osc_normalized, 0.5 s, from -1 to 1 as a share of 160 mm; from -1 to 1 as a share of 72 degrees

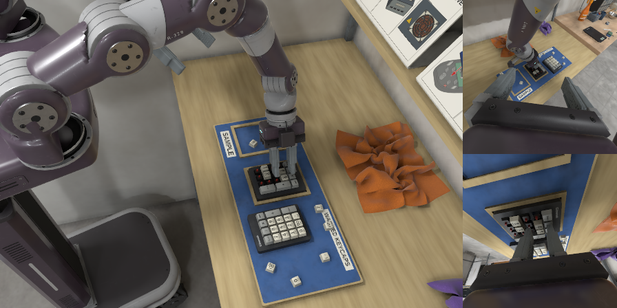R 495 -303 908, -11 -43 -90, 96 -27 0, 29. L 369 -109 1161, 41 -74 -53, -87 -49 1, 94. Base. Camera 126 -725 1678, 29 54 -79, 88 -47 0

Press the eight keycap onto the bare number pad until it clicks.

[-0.005, -0.013, 0.034, 0.000, 0.000, 0.000, 1.00, 0.000, 0.000, 0.000, 0.000, 0.000, 0.000, -1.00, 0.000, 0.000, 0.000]
